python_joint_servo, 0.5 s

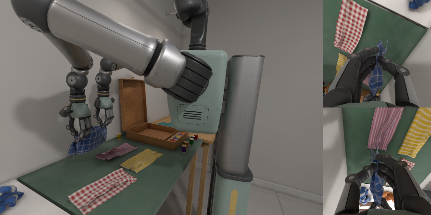R joints 117 19 -115 103 -68 21 -10, 509 -73 199, 0 1 -100, -100 -4 0, 0, tips 0 -10 145, 23 5 147, 0 8 145, -23 6 146. L joints 116 24 -115 105 -70 19 -8, 507 106 190, 0 0 -100, 100 4 0, 0, tips 0 10 144, 23 -5 146, 0 -8 145, -23 -3 146. Torso joints 735. Base. Camera 40 648 437, 21 -96 -16, -97 -22 5
right.servo_j([2.042, 0.333, -2.012, 1.806, -1.190, 0.360, -0.167])
right.gripper.move(0.000)
right.move_thumb(0.000, -0.010, 0.145)
right.move_index(0.023, 0.005, 0.147)
right.move_middle(0.000, 0.008, 0.145)
right.move_ring(-0.023, 0.006, 0.146)
left.servo_j([2.016, 0.414, -2.011, 1.839, -1.222, 0.326, -0.136])
left.gripper.move(0.000)
left.move_thumb(0.000, 0.010, 0.144)
left.move_index(0.023, -0.005, 0.146)
left.move_middle(0.000, -0.008, 0.145)
left.move_ring(-0.023, -0.003, 0.146)
torso.move(0.735)
base.move(0.000, 0.000, 0.000)

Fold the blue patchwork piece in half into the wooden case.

right.servo_j([2.109, 0.491, -2.091, 1.855, -1.198, 0.378, -0.458])
right.move_thumb(0.000, -0.006, 0.144)
right.move_index(0.023, 0.005, 0.146)
right.move_middle(0.000, 0.001, 0.142)
left.servo_j([2.031, 0.247, -1.951, 1.839, -1.202, 0.363, 0.201])
left.move_thumb(0.000, 0.006, 0.143)
left.move_index(0.023, -0.004, 0.146)
left.move_middle(0.000, -0.001, 0.142)
left.move_ring(-0.023, -0.002, 0.146)
